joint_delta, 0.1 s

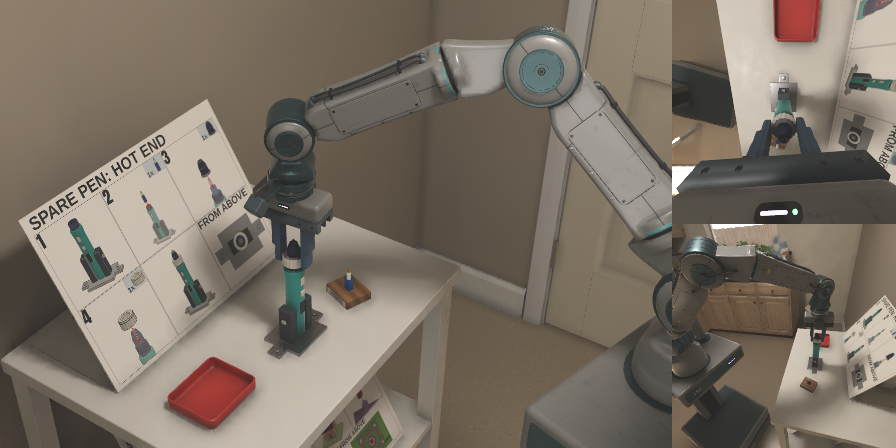R joints -14 41 32 80 -22 66 117, 553 323 164, 0 0 -100, 93 37 0, 34. Torso joints 483. Camera -438 1085 1151, 61 -52 -60, -65 -76 0

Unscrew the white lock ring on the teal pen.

R539522572495444520225466
